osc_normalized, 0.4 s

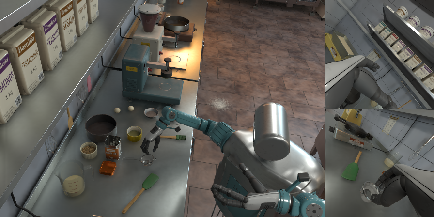R 264 -507 79, 17 16 -97, 98 -5 17, 27, tips 15 26 124, 21 68 125, 4 68 125. L 394 47 563, 7 -100 1, -99 -7 7, 96, tips 15 12 123, 21 -106 124, 4 -106 125. Camera 891 322 1227, -49 -60 -63, -81 59 7

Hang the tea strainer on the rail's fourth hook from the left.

[-0.015, 0.029, -0.136, -0.036, 0.004, 0.016, 0.44, 0.000, 0.000, 0.000, 0.000, 0.000, 0.000, 0.000, 0.000, 0.000, 0.000, 0.000, 0.000, 0.000, 0.000, 0.000, -1.00, 0.000, 0.000, 0.000, 0.000, 0.000, 0.000, 0.000, 0.000, 0.000]
